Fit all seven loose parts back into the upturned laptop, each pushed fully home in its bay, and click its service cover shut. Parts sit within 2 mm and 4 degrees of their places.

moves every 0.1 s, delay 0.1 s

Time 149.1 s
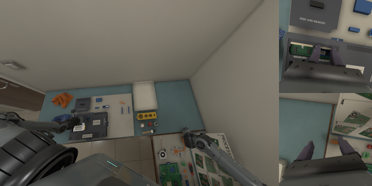C568 R606710249543588519542499409080e624603189 L369740285496593537600500509034e361600256 E525568

L501500501
L501498501
L501494500
L501490500
L503485502500498500500
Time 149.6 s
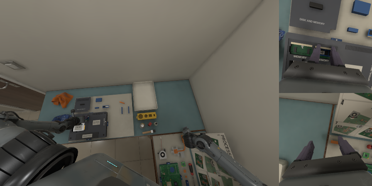C568 R606710249543588519542499409080e624603189 L369738285497593537600500509034e361598257 E525568

L509483505499496500490
L519484510499493500500
L529487514499489501500
L538491517499485501500
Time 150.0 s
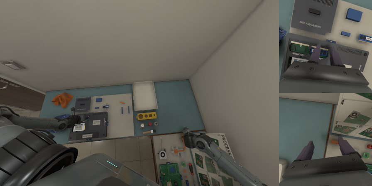C568 R606710249543588519542499409080e624603189 L377730289492593535598501520024e360592262 E525568

L544494520499483500500
L546496521499483500500
L545497521499482501500
L545498521500482502500
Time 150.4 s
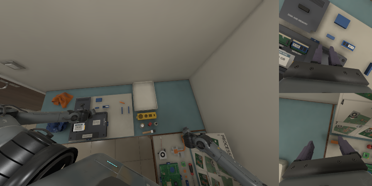C568 R606710249543588519542499409080e624603189 L395728297484593532591502542024e362596263 E525568

L545499521501483502500e520541491
L546500521501483501500
L545500520501482502500
L545501521501482502500
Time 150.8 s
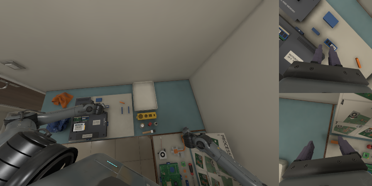C568 R606711249543588519542499409080e624603189 L415728306473592527576503565024e370614260 E525568

L545502521502483502500
L545503521502483503500
L545503521503483503500
L545504520503484503500
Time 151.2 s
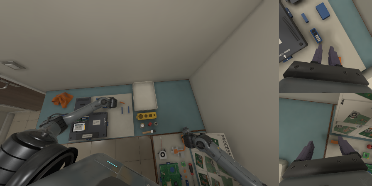C568 R606711249543588519542499409080e624603189 L435729316463591521555503583024e391634258 E525568

L542505519503485503500
L534509516503487502500
L525513512503490502500
L514515506502495501500
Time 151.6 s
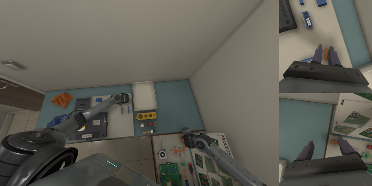C568 R606711249543588519542499409080e624603189 L452732324456588516536501593024e412642265 E525568

L507515503501498500500
L501513501
L501509500
hold
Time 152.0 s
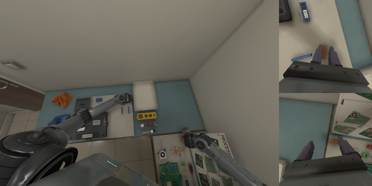C568 R606711249543588519542499409080e624603189 L455738325454588516533500595024e421642270 E525568

hold
hold
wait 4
L500502499
L500504499
